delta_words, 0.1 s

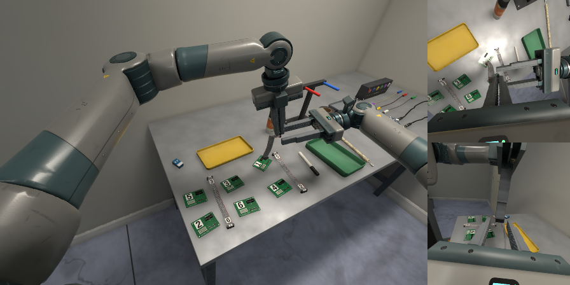R 230 408 494, -97 24 -10, -10 0 99, 46. L 215 385 492, 28 96 4, 96 -28 8, 5. Camera 1460, 0 66 75, 100 0 0

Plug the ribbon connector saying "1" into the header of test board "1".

R right 2 up 1 open 7 L right 0 close 4
